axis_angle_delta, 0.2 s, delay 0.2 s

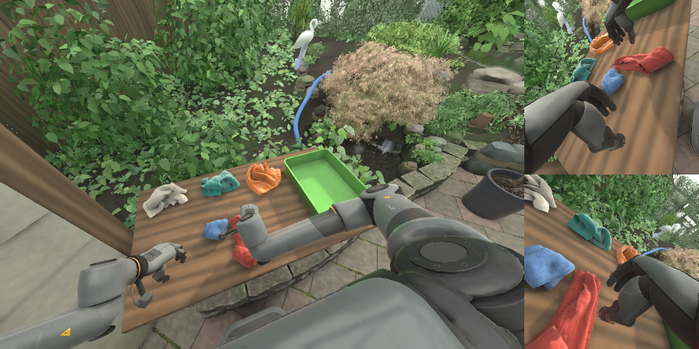R 463 -83 96, 7 -2 -100, 97 -23 7, 40, tips 16 18 123, 26 75 125, 6 75 125, -15 75 121. L 374 191 125, -6 6 -100, -76 64 9, 44, tips 17 -16 123, 26 -77 125, 6 -77 125, -15 -77 121. Base. Camera 125 -27 746, 64 -23 -73, -33 -94 0

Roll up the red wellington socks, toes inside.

right position: -4.9 2.7 -0.5; rotation: -0.07 -0.13 -0.99 12.4; gripper: 4.0; thumb: 0.0 0.0 0.0; index: 0.0 0.0 0.0; middle: 0.0 0.0 0.0; ring: 0.0 0.0 0.0
left position: 0.0 0.0 0.0; gripper: 4.5; thumb: 0.0 0.0 0.0; index: 0.0 0.1 0.0; middle: 0.0 0.0 0.0; ring: 0.0 0.0 0.0
base: 0.0 0.0 0.0
